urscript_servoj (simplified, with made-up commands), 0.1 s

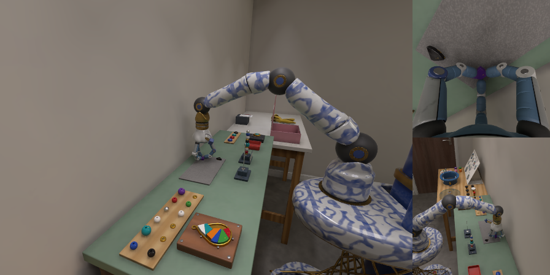R joints 12 45 5 71 -4 64 -18, 624 -98 13, 0 -1 -100, 98 19 0, 19, tips 0 -17 133, 16 9 133, -15 9 133. Torso joints 504. Base. Camera 397 710 405, 24 -92 -32, -97 -25 1
servoj([0.2156, 0.7926, 0.0820, 1.2365, -0.0740, 1.1103, -0.3135])
rq_move(221)
set_thumb([0.000, -0.017, 0.133])
set_index([0.016, 0.009, 0.133])
set_middle([-0.015, 0.009, 0.133])
set_torso([0.504])
set_base([0.000, 0.000, 0.0000])

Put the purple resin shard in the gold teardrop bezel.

rq_move(248)
set_thumb([0.000, -0.016, 0.133])
set_index([0.014, 0.008, 0.132])
set_middle([-0.013, 0.008, 0.132])
